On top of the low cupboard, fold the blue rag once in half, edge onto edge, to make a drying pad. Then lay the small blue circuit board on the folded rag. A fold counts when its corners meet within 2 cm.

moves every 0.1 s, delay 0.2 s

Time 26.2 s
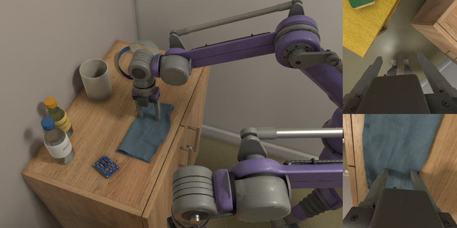C552 R487720415504600499403504525050e578620397 L512680301500600500463500593080e616615303

R507502498501500501511
R508502498
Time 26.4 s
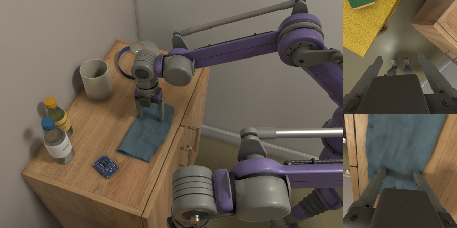C552 R488720415503600499403503525063e579619396 L512680301500600500463500593080e616615303

R507502499500500500505
R506501499
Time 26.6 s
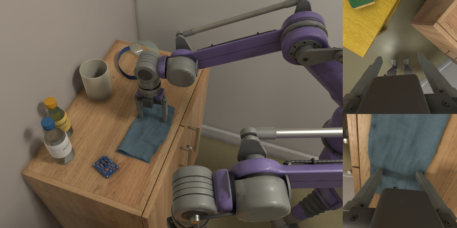C552 R490720415502600500403502525073e581617396 L512680301500600500463500593080e616615303

R505501499
R504501499
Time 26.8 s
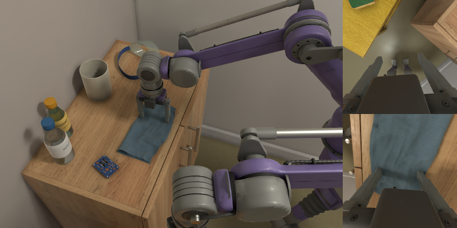C552 R491720414502600500403502525078e582616395 L512680301500600500463500593080e616615303

R503501499
R502501500
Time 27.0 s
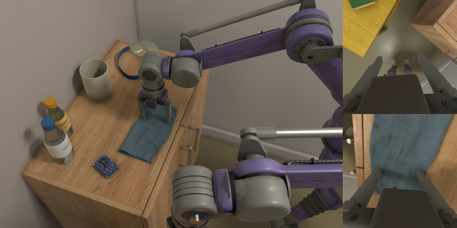C552 R492720414502600500403502525078e583615395 L512680301500600500463500593080e616615303

hold
hold
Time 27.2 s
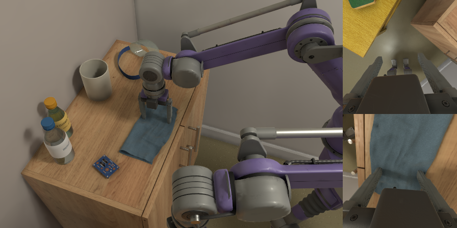C552 R493720414502600500403502525078e583615395 L512680301500600500463500593080e616615303

R500492500
R499481499
R495472494
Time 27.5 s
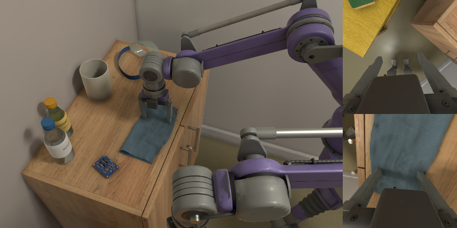C552 R493720414502600500403502525078e583614395 L512680301500600500463500593080e616615303

R489469486499502500500
R481478476497507502500
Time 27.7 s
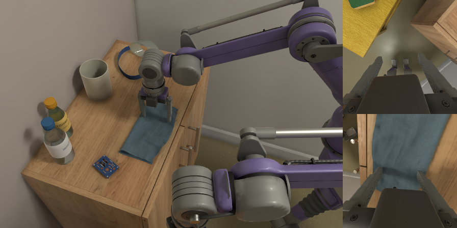C552 R493717414502600500403502525078e584613395 L512680301500600500463500593080e616615303

R473489467496512503500
R468494461495514503500
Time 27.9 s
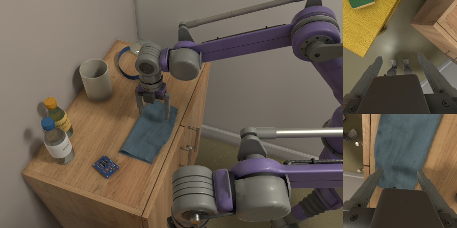C552 R490709411502600499404502526078e585613394 L512680301500600500463500593080e616615303

R466496458494514503500
R465496457494514504500
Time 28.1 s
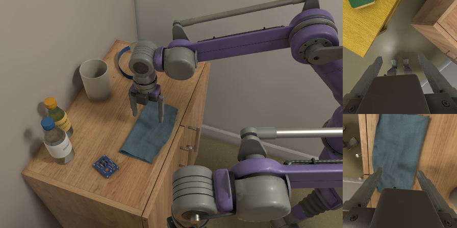C552 R484706404500600496406501535078e583614392 L512680301500600500463500593080e616615303

R465496457495514504500
R466497459495514504500
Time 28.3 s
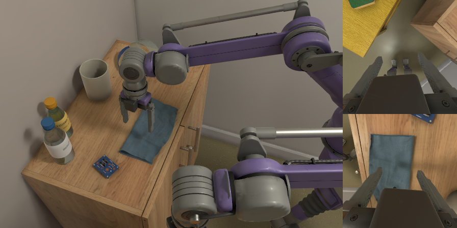C552 R477705395497600492411501545078e579618391 L512680301500600500463500593080e616615303

R469500463495513504500
R474507468496509503500
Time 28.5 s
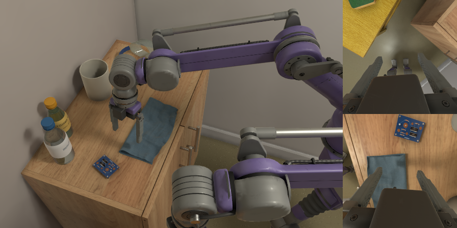C552 R469704385493599489416500554078e575623388 L512680301500600500463500593080e616614303

R478513473498505502500
R484517482499502501500
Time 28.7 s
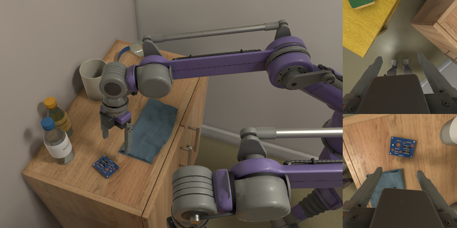C552 R463704379490599487420500561078e572629386 L512680301500600500463500593080e616614303

R490517488
R495510495
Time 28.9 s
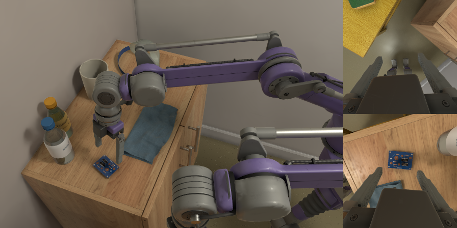C552 R457707371488598486425500566078e568635384 L512680301500600500463500593080e616614303

R499503499
hold
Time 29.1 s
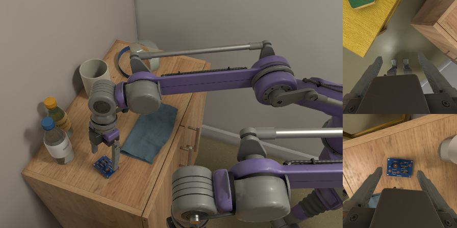C552 R454711368487598485425500566078e566640383 L512680301500600500463500593080e616615303

hold
R500508500
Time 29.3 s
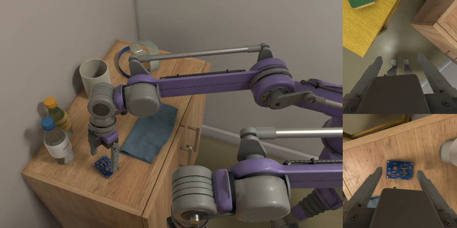C552 R454711368487598485425500566078e566641383 L512680301500600500463500593080e616615303

R501516501500501500500
R501519501
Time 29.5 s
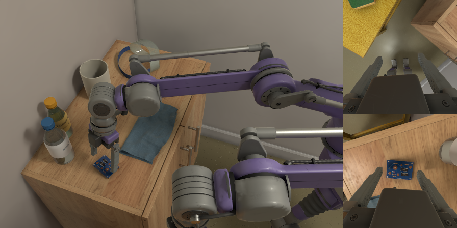C552 R454711368487598485425500566078e566641383 L512680301500600500463500593080e616615303

R500516501
R500510500
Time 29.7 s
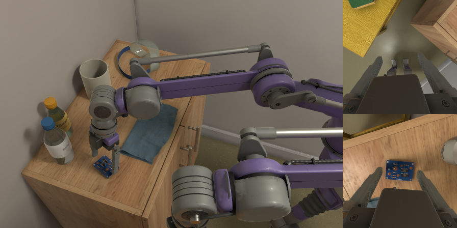C552 R454715368487598485425500566078e566641383 L512680301500600500463500593080e616615303

hold
hold
